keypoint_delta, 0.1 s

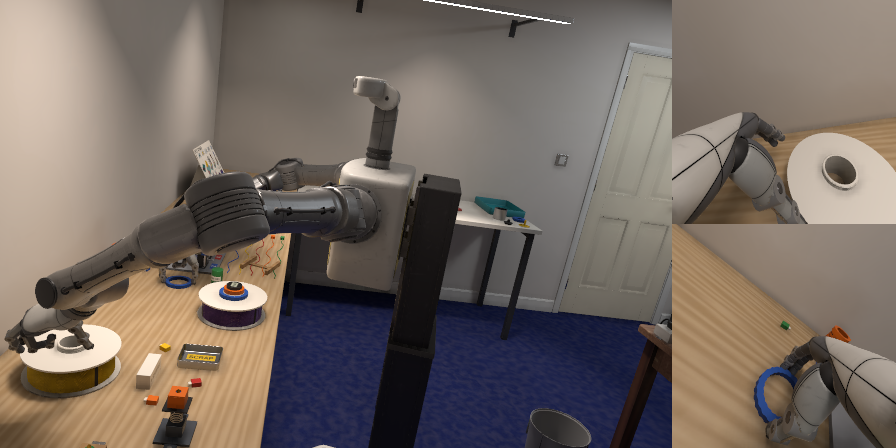R -419 698 1535, 0 100 0, -100 0 -4, 76, tips 11 7 134, 26 98 135, 7 99 135, -10 43 68. L -485 583 904, -6 90 44, 97 -5 24, 104, tips 9 10 133, 26 -113 135, 7 -113 135, -11 -44 71. Base. Camera 1513, 4 27 96, 99 -14 0

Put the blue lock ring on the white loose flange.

R500493500485500499515500501t502531496i499484500m500483498r500500497 L500500500t501499500i500499500m500500500r500500499 B500500500
